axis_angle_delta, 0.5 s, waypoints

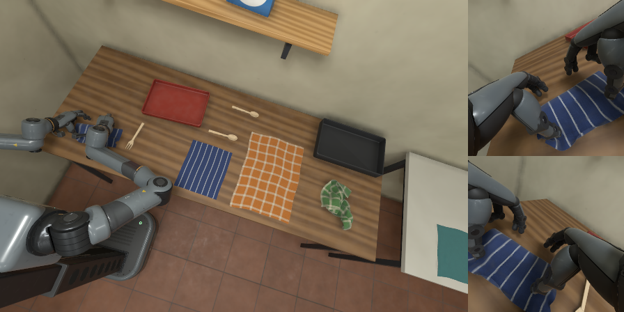R 527 30 48, 1 22 -98, 97 23 6, 80, tips 17 -2 124, 28 95 125, 6 95 124, -13 40 67. L 509 139 45, 6 -21 -97, -100 -5 -5, 80, tips 16 2 123, 28 -95 124, 6 -95 124, -13 -41 67. Base. Camera 160 -585 1146, 35 -2 -94, 24 -96 11

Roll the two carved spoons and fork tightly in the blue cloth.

right position: 0.1 0.1 -2.0; gripper: 8.0; thumb: 0.0 0.1 0.0; index: 0.0 0.0 0.0; middle: 0.0 0.0 0.0; ring: 0.0 0.0 0.0
left position: 0.1 0.0 -1.8; gripper: 8.0; thumb: 0.0 0.0 0.0; index: 0.0 0.0 0.0; middle: 0.0 0.0 0.0; ring: 0.0 0.0 0.0
base: 0.0 0.0 0.0
